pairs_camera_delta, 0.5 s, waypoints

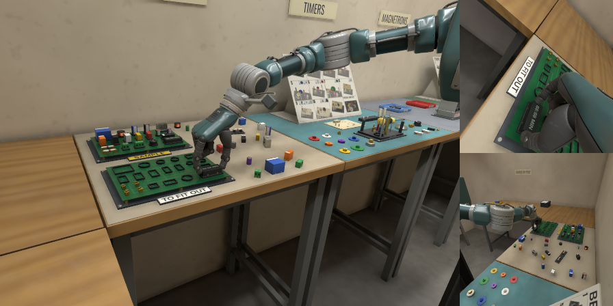R -46 32 687, -7 92 38, -84 15 -51, 31, tips 15 14 124, 15 76 125, 6 45 63, -10 43 56, -22 42 51. Base. Camera 1178, 5 -92 -38

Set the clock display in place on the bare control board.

position x=+0 y=+4 z=+2 rotation rx=+0.1 ry=+0.1 rz=+0.0 grip=-15 thumb thumb_x=+0 thumb_y=+12 thumb_z=-1 index index_x=+1 index_y=-11 index_z=-2 middle middle_x=+0 middle_y=+0 middle_z=+0 ring ring_x=+0 ring_y=-1 ring_z=+0 little little_x=+1 little_y=-1 little_z=+1
